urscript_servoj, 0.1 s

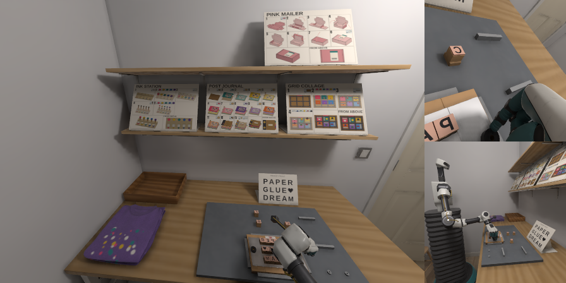R joints -3 32 96 -5 -85 80, 375 -507 57, 1 -1 -100, 25 -97 1, 8, tips 16 31 123, 15 64 125, 7 45 62, -10 43 56, -22 42 51. Torso joints 456. Base. Camera 80 -29 757, 90 -24 -37, -26 -96 0
servoj([-0.0473, 0.5597, 1.6812, -0.0904, -1.4805, 1.3888])
rq_move(234)
set_thumb([0.016, 0.031, 0.123])
set_index([0.015, 0.064, 0.125])
set_middle([0.007, 0.045, 0.062])
set_ring([-0.010, 0.043, 0.056])
set_little([-0.022, 0.042, 0.051])
set_torso([0.456])
set_base([0.000, 0.000, 0.0000])

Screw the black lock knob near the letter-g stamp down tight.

servoj([0.0063, 0.5139, 1.6330, -0.1507, -1.5614, 1.4649])
rq_move(255)
set_thumb([0.018, 0.053, 0.116])
set_index([0.019, 0.042, 0.117])
set_ring([-0.010, 0.042, 0.056])
set_little([-0.021, 0.041, 0.052])
set_base([0.000, 0.000, 0.0003])
